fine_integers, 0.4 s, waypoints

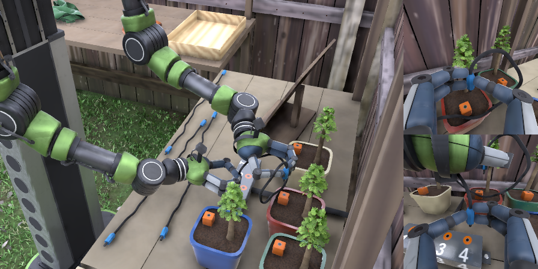R 558 64 119, 93 35 -12, 36 -93 10, 7, tips 0 -13 128, 12 11 131, -12 11 131. L 674 64 193, 94 -32 -13, -33 -94 -7, 7, tips 0 12 127, 12 -12 130, -12 -12 130. Base. Camera 857 -637 831, -41 69 -60, 86 51 0
55802,6419,11909,-21753,-5032,-19572,747,0,-1342,12792,1152,1104,13060,-1151,1125,13084,67411,6427,19296,21957,-4462,19587,704,0,1223,12715,1152,-1170,13032,-1151,-1213,13027,0,0,0

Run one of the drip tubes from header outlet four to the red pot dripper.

55792,6477,9259,-21739,-5034,-19581,0,0,-595,12424,1152,392,12707,-1151,320,12663,67436,6433,16617,21879,-4384,19613,0,0,233,12120,1152,-227,12549,-1151,-295,12570,2,-8,-1
